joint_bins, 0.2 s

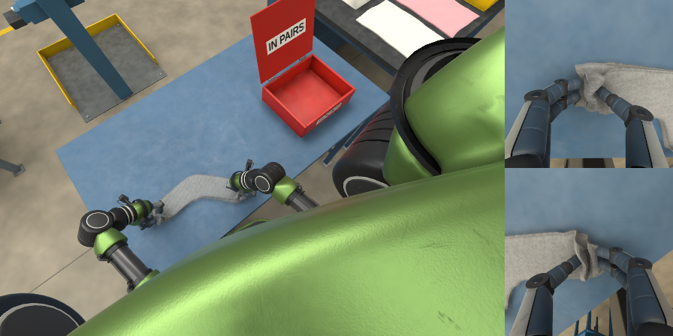R joints -20 -34 122 29 -50 138, 294 -92 19, 7 8 -99, -62 -78 -11, 21, tips 0 -18 146, 12 18 147, -12 21 147. L joints 21 -18 112 46 -94 91, 358 226 18, 4 -9 -99, 32 -94 10, 22, tips 0 20 146, 12 -19 146, -12 -20 146. Torso joints 673. Base. Camera 78 -26 852, 31 -16 -94, -47 -88 0

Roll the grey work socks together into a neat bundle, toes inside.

127 129 127 127 128 130 23 128 130 128 128 125 128 128 126 128 126 128 128 128 129 129 30 128 125 127 128 130 128 128 130 128 128 128 128 128
